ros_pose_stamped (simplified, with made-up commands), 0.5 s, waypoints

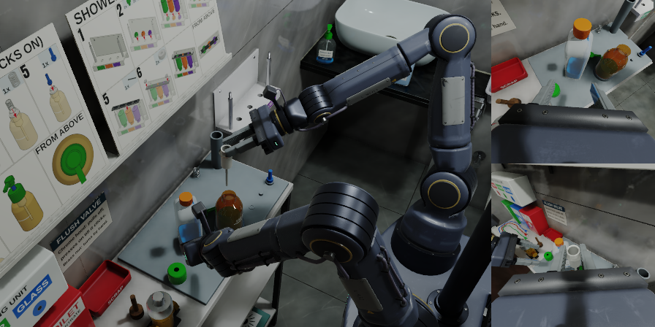R 546 -22 290, 69 57 -44, 64 -77 1, 26. L 520 161 149, 57 -42 -71, -59 -81 1, 70. Base. Camera 100 729 1098, 34 -63 -70, -88 -48 1
right_pose: {position: {x: 0.5457, y: -0.0220, z: 0.2899}, orientation: {x: -0.796, y: -0.290, z: -0.500, w: 0.178}}
right_gripper: {position: 0.0260}
left_pose: {position: {x: 0.5199, y: 0.1614, z: 0.1491}, orientation: {x: 0.880, y: -0.285, z: 0.361, w: 0.122}}
left_gripper: {position: 0.0701}
base: {forward: 0.0000, left: 0.0000, turn_left: 0.000}

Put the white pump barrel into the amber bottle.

right_pose: {position: {x: 0.5349, y: -0.0079, z: 0.2865}, orientation: {x: -0.790, y: -0.308, z: -0.496, w: 0.190}}
right_gripper: {position: 0.0234}
left_pose: {position: {x: 0.5200, y: 0.1612, z: 0.1491}, orientation: {x: 0.880, y: -0.285, z: 0.361, w: 0.122}}
left_gripper: {position: 0.0706}
base: {forward: 0.0000, left: 0.0001, turn_left: 0.000}
